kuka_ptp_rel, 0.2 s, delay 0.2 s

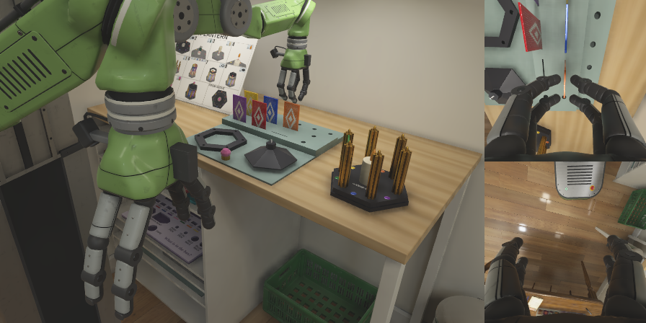R joints -11 -52 91 80 105 165 26, 362 -140 225, 0 0 -100, 0 100 0, 126, tips 18 -74 147, 18 74 147, -18 74 147, -18 -74 147. L joints 76 18 56 20 142 115 -38, 211 712 136, 0 0 -100, 24 97 0, 14, tips 18 15 146, 18 -15 146, -18 -15 147, -18 15 147. Torso joints 841. Base. Camera 586 -384 501, -40 79 -46, 89 45 1

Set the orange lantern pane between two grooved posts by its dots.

R: PTP_REL {A1 0.06, A2 0.00, A3 -0.02, A4 0.01, A5 0.03, A6 -0.02, A7 -0.03}
L: PTP_REL {A1 -0.08, A2 0.03, A3 -1.52, A4 0.44, A5 0.80, A6 -1.53, A7 0.88}
L: GRIP(13.2)
